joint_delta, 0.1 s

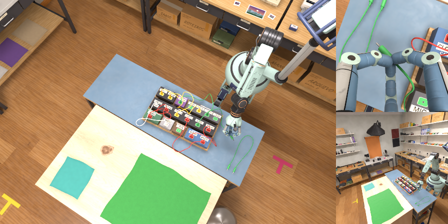R joints -4 8 125 51 14 54, 477 83 128, 48 23 -85, -6 -96 -29, 0, tips 0 -7 130, 9 2 134, -8 2 134. Torso joints 255. Base. Camera 1089 -24 1626, -34 -18 -92, -51 86 2

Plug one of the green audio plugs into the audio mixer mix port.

R504474518414471500516t500515488i474488474m527487472 B500500500
